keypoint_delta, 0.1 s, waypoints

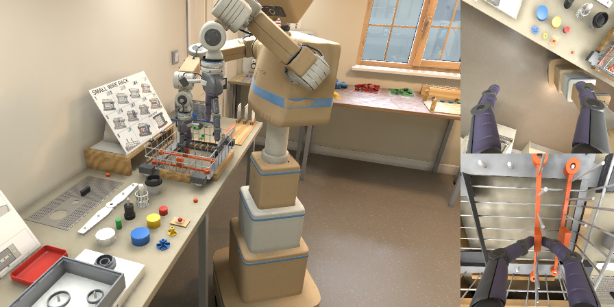R -176 627 1339, 1 100 0, -30 0 -95, 5, tips 0 -11 145, 0 11 146. L -38 329 861, 0 100 0, -22 0 98, 126, tips 0 75 146, 0 -74 147. Base. Camera 725, 1 43 90, 100 -3 0

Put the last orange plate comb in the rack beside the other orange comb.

R500500505494501486497500496t500523487i500465478 L500500501500500499500499499 B500499500
